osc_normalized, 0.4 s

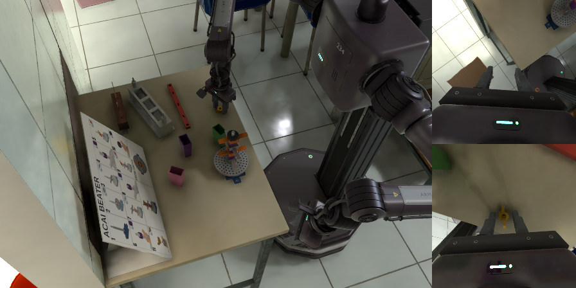R 405 -196 18, -1 0 -100, 46 -89 -1, 37. L 401 393 183, 32 -28 -90, -64 -77 1, 48. Base. Camera 731 748 1240, -18 -54 -83, -95 31 0

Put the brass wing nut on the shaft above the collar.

[-0.001, 0.002, -0.017, -0.002, 0.006, -0.001, 1.00, 0.000, 0.000, 0.000, 0.000, 0.000, 0.000, 0.12, 0.000, 0.000, 0.000]
